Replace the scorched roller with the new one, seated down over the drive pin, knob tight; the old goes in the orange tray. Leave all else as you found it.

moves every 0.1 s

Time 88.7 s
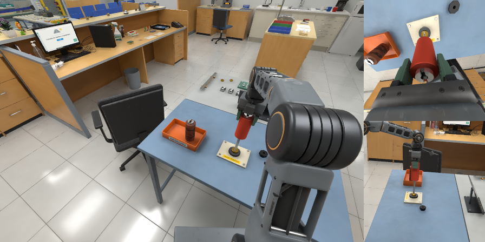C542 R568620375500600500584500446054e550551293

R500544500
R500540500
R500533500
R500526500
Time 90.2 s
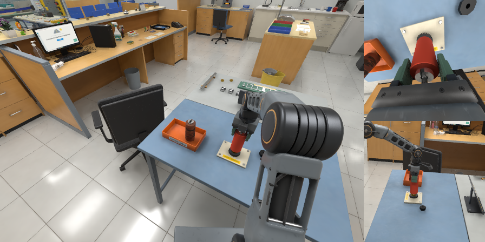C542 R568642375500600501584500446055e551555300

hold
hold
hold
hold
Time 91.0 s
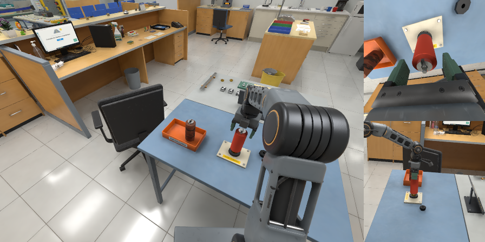C542 R568634375500600501583500445076e551553298

R505464499500509500500
R513469499499512500500
R524480498499515500500
R533491498500515500500
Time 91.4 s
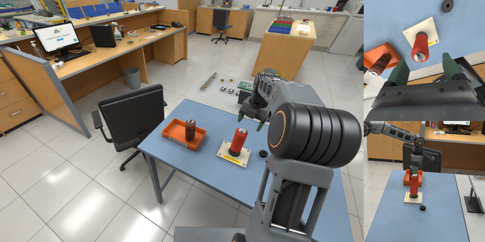C543 R575622374500600500572500430076e552552295

R543498497500516500500
R551501497500515500500
R554508497500515500500
R552518496500515500500
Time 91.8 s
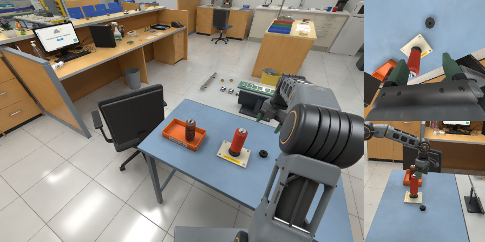C542 R596624373500600500555500416076e560555297

R540532497500515500500
R525546499500516500500
R512555500500516499500
R504556500500515499500
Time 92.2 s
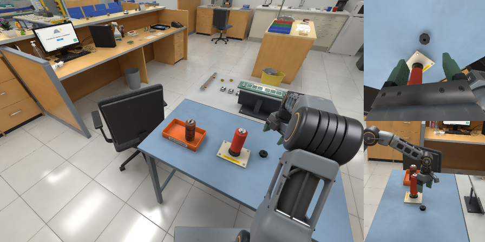C543 R605641372500600500537500407076e567561302

R501552500500515499500
R500547500500515500500
R500538500500515500500
R500531500500516500500
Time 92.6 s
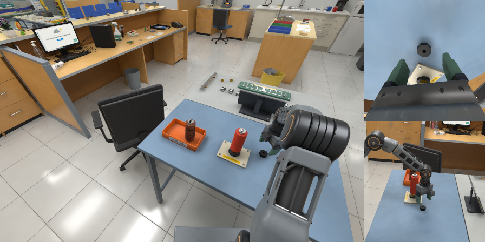C543 R605662372500600500513500401076e570567308

R500520500500512500500
R500509500500506500500
hold
hold
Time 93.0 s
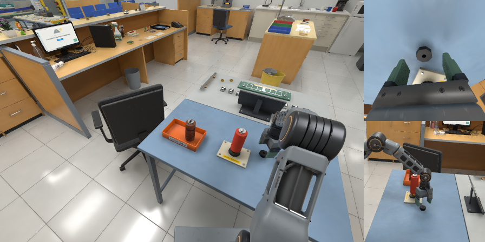C542 R605666372500600500504500400076e571569310

R500511501500500500486
R500523501
R500526501500501500500
R500519500
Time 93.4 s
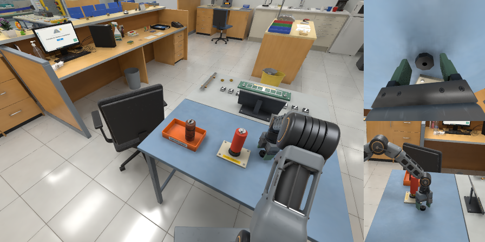C543 R605674372500600500503500400062e572573312

R500510500
hold
hold
R500499500500501500460
R500499500500501500460
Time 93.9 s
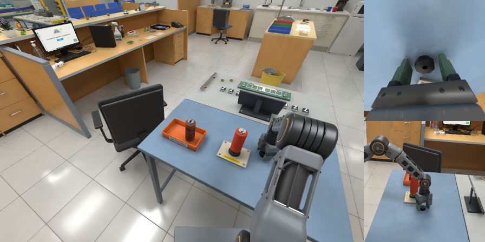C542 R605676372500600500503500400062e573574313

R500500500500500500460
hold
hold
hold
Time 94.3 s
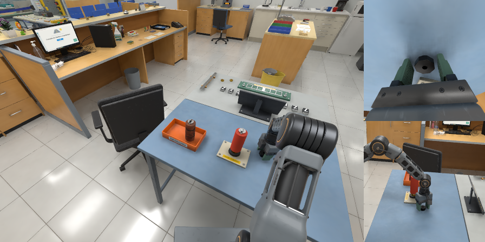C543 R605676372500600500503500400055e573574313

R500500500500500500460
R500500500500500500460
R500500500500500500461
hold
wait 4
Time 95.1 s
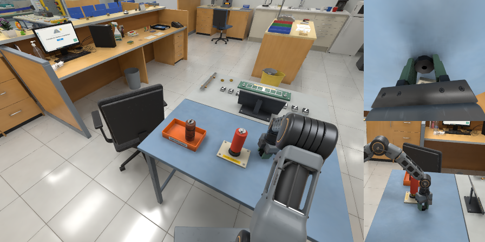C542 R605676372500600500503500400038e573574313

R500490500
R500478500500497500500
R500465500500491500500
R500456499500485500500
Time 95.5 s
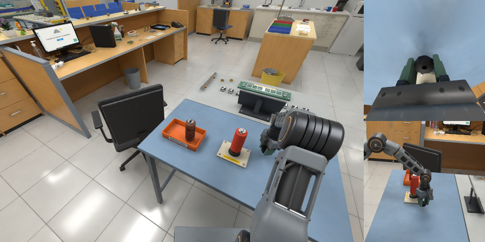C543 R605665372500600500511500401038e571570310

R500449499500482500500
R499445499500481500500
R499443500500481500500
R498443500500482500500
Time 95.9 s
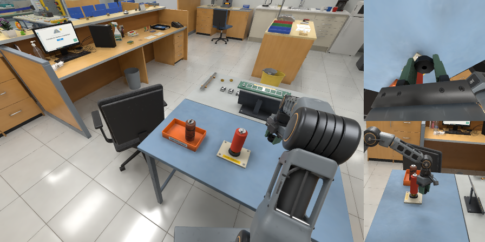C543 R605642372500600500538500407038e567562304

R492445500500482500500
R482450501500482500500
R466464502500481500500
R453480503500481501500
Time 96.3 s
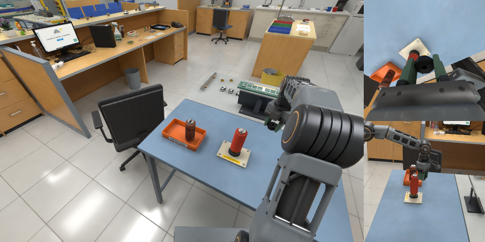C542 R595624373500600501561500421038e561556298

R448493503500482501500
R450500503500482500500
R457504503500482500500
R463504503500481500500
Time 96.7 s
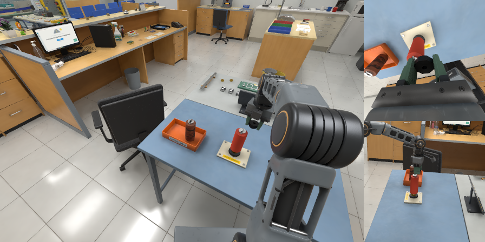C542 R576624374500600500580500440038e553552295

R471503502500481501500
R479501501500483501500
R488501500500490500500
R496500500500496500500
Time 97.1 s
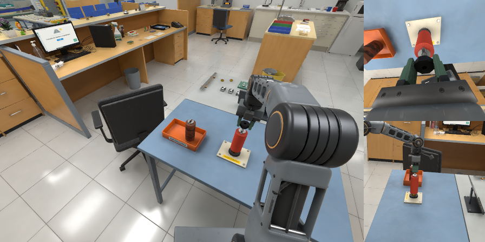C543 R568625374500600500590500457038e550551294

R500500500
hold
hold
R501503501
R501506501
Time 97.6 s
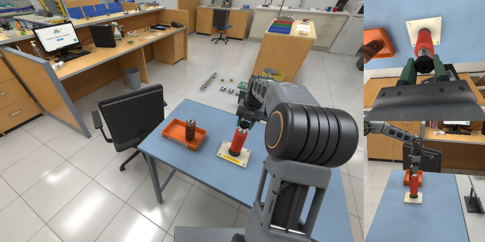C542 R568625374500600500590500457038e550552295

R501508500
R500508500
R500508500
R500507500500502500500
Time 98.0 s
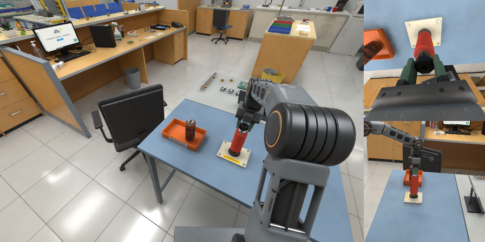C542 R568628375500600500590500457038e551552296

R501506500500512500500
R501502500500524500500
R501502500500538500500
R501502500500550500500
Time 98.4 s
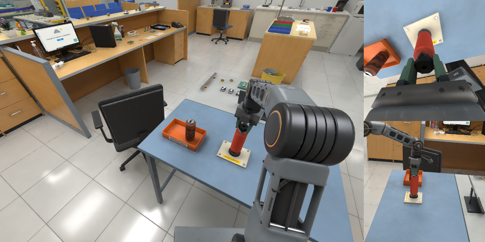C542 R568629374500600500572500431038e551552296

R501502500500556500500
R501502500499556500500
R501502500499556500500
R501502500499557500500
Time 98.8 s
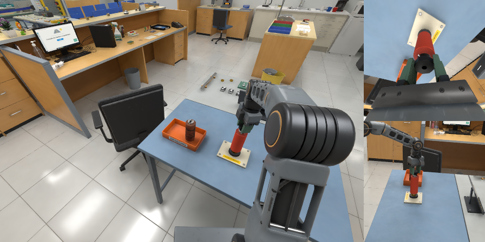C542 R568629374500600501501501400038e551552296

R501502500499557500500
R501502500499556500500
R500502500499556500500
R500502500499556500500
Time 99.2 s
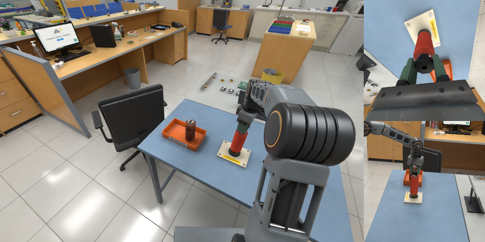C542 R568629374500600501436501423038e550552296

R500502500499556500500
R500502500499556501500
R500502500499557501500
R500502500499557501500
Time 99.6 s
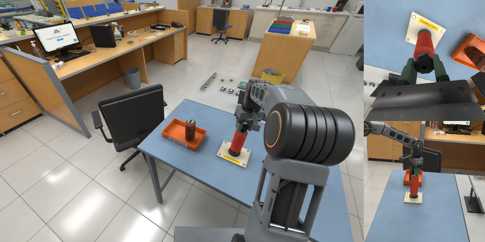C542 R568629374501600501400501503038e550552296

R500502500499556501500
R500502500499556501500
R500502501499557501500
R500502501499557501500
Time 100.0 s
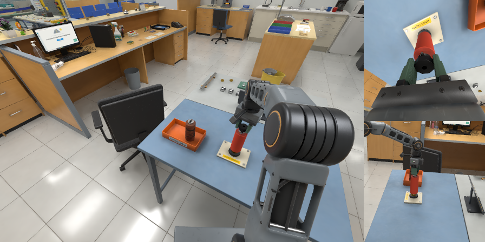C542 R568629374501600500432501574038e550552296

R500502501500556501500
R500502501500556501500
R500502501500556501500
R500502501500557501500
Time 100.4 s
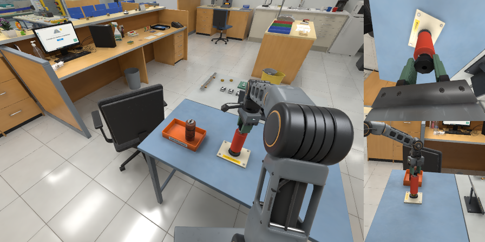C542 R568629374501600500506500600038e550552296

R500502501500557501500
R501502501500556501500
R501502501500556501500
R501502501500557500500
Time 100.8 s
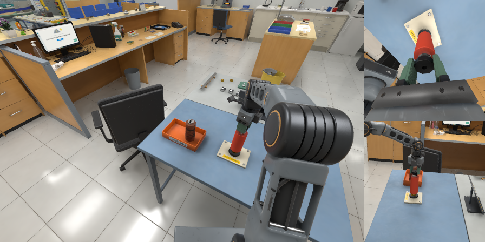C542 R568629374500600500569500572038e551552296

R501502501500557500500
R501502501500553500500
R501502501500534500500
R501502501500514500500
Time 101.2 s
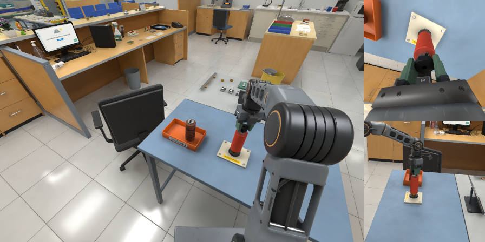C542 R568629374500600500600500506038e551552296

hold
hold
R501502501500500500511
hold
hold
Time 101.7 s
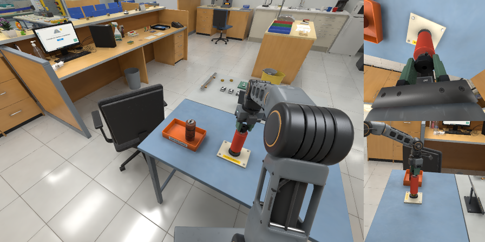C542 R568629374500600500600500500038e551552296

hold
hold
hold
hold
hold
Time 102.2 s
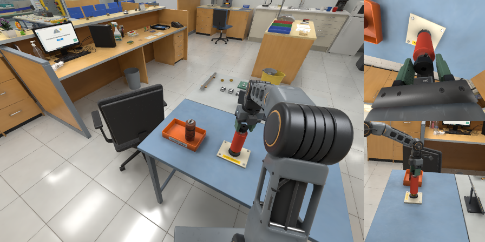C543 R568630375500600500600500500049e551552296

R500499500501477500500
R500499500501454500500
R500499500500443500500
R500499500500443500500
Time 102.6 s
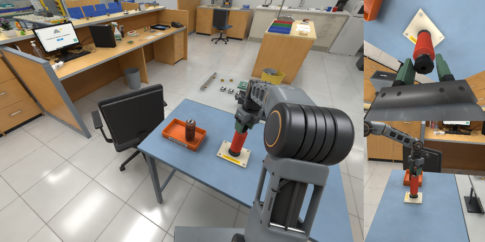C542 R568630375500600500587500550049e551552296

R500500500500442500500
R500500499500442500500
R500500499500442500500
R500499500500442501500
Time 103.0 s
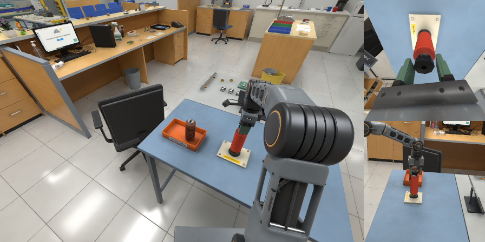C543 R568630374500600500520500598049e550552296

R500499500500443501500
R500500500500442500500
R500500500500442500500
R500500500501441500500
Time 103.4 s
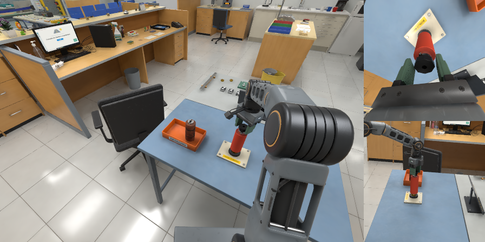C542 R568629374500600499441501581049e551552296

R500500500501442500500
R500500500500442500500
R500500500500442500500
R500500500500442500500
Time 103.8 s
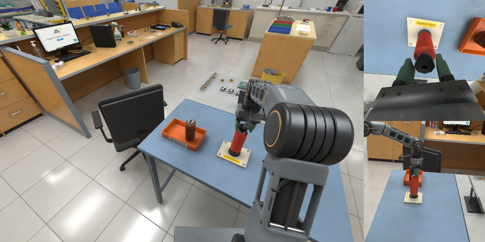C543 R568629374500600500401500511049e550552296

R500500500500442500500
R500500500500442500500
R500500500500442500500
R500500500500442500500
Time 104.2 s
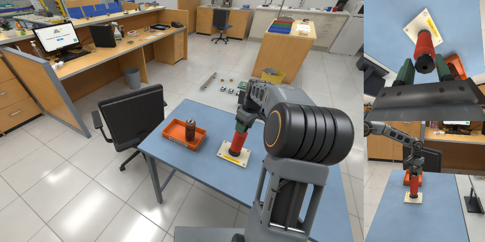C543 R568629374500600500426500433049e550552296

R500500500500443500500
R500500500500442501500
R500500500501442501500
R500500500501442500500
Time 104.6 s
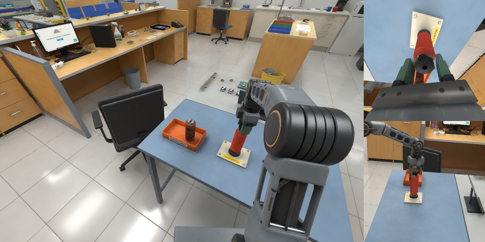C542 R568629374500600500489500401049e551552296

R500500500501442500500
R500500500500446500460
R500500500500462500460
R500500500500480500460
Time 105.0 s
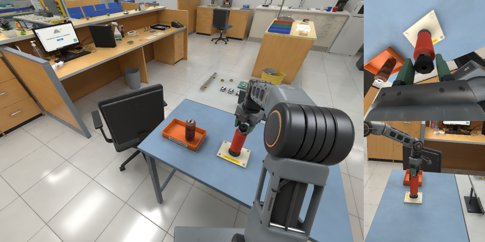C543 R568629374500600500566500425049e550552296

R500499500500493500500
R500500500500498500500
R500500500500500500460
hold
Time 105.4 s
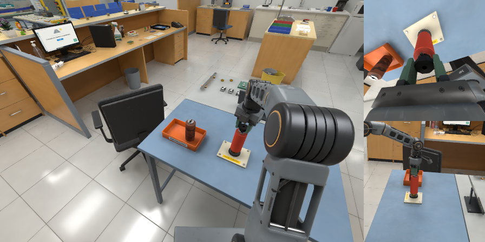C543 R568629374500600500571500429038e550552296

hold
hold
R500500500500522500500
R500500500500544500500
R500500500500554500500
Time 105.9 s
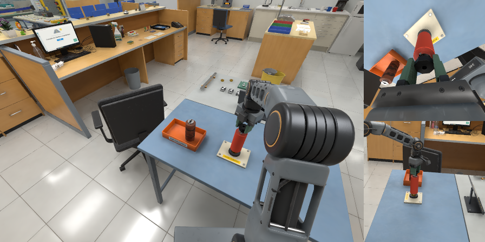C542 R568629374500600500547500412038e550552296

R500500500500554500500
R500500500500554500500
R500500500499554500500
R500500500499555500500
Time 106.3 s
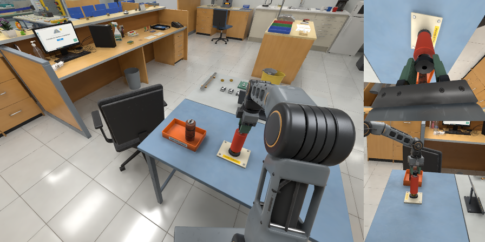C542 R568629374500600501481501402038e550552296

R500500500499555500500
R500500501499555500500
R500500501499555500500
R500500501499555500500
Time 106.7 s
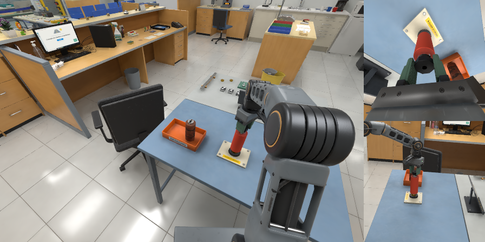C542 R568629374501600501412501453038e550552296

R500500501499554500500
R501500501499554500500
R501500501499554501500
R501500501499555501500
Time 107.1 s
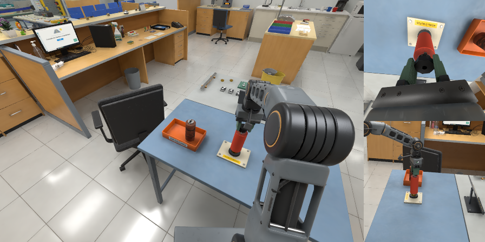C542 R568629374501600500402501519038e550552296

R501500501499555501500
R501500501499555500500
R501500501499555500500
R501500501500555501500
